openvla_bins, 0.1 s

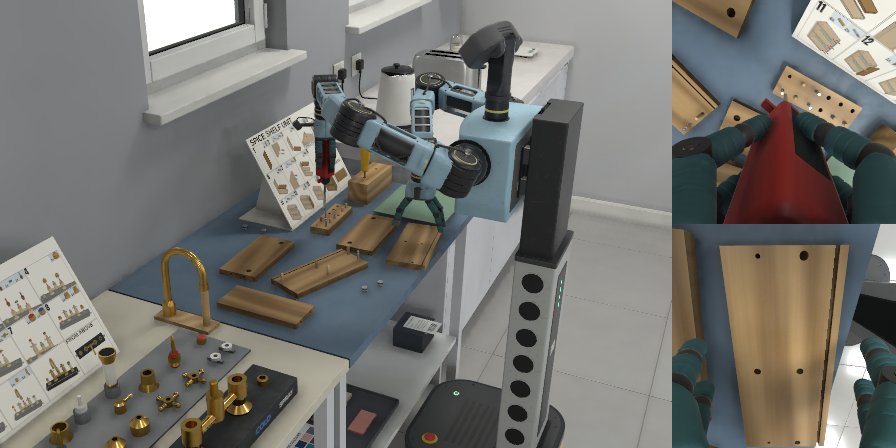R 238 -5 2287, 0 90 43, 95 13 -29, 112, tips 19 -66 131, 19 66 131, -19 66 131, -19 -66 131. L -30 -177 2281, 0 90 43, -6 -43 90, 15, tips 21 15 129, 19 -16 130, -19 -16 130, -19 19 130. Base. Camera 1869, 0 -90 -43

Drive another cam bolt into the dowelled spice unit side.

128 128 128 128 128 128 255 128 128 128 128 128 128 128 128 128 128 128 128 128 128 128 128 128 128 1 128 128 128 128 128 128 128 128 128 128 128 128 128 128 128
